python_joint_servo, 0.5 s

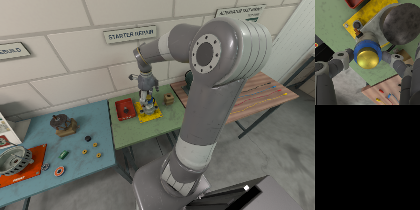R joints 63 13 61 114 -33 70 31, 499 -60 173, 0 0 -100, 70 -71 0, 51, tips 0 -38 175, 30 105 172, 0 36 178, -30 95 176. Torso joints 706. Camera 9 122 722, 58 -29 -76, -45 -89 0
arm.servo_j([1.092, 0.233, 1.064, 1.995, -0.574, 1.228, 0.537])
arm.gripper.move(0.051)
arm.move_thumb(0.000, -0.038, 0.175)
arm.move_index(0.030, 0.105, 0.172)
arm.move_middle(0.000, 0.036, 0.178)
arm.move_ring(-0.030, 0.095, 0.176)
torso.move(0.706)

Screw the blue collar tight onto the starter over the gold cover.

arm.servo_j([0.955, 0.191, 0.900, 1.995, -0.510, 1.215, 1.483])
arm.gripper.move(0.036)
arm.move_thumb(0.000, -0.009, 0.166)
arm.move_index(0.030, 0.107, 0.171)
arm.move_middle(0.000, -0.007, 0.161)
